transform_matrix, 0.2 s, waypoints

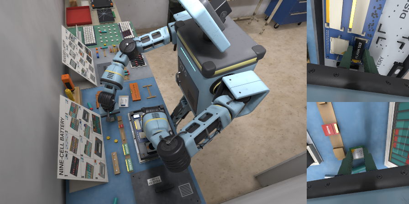R 522 -47 28, 1 0 -100, 100 7 1, 26. L 318 118 47, 1 0 -100, -100 1 -1, 27. Base. Camera 475 556 988, -21 -55 -81, -96 29 5
right matrix: -0.074 0.997 0.008 0.522 0.997 0.074 -0.004 -0.047 -0.005 0.008 -1.000 0.028; gripper: 0.026
left matrix: -0.009 -1.000 0.008 0.318 -1.000 0.009 -0.002 0.118 0.002 -0.008 -1.000 0.047; gripper: 0.027
base: 0.000 0.000 0.000

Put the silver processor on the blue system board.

right matrix: -0.081 0.997 0.008 0.522 0.997 0.081 -0.007 -0.047 -0.008 0.008 -1.000 0.027; gripper: 0.023
left matrix: -0.008 -1.000 0.006 0.318 -1.000 0.008 -0.009 0.118 0.009 -0.007 -1.000 0.046; gripper: 0.030
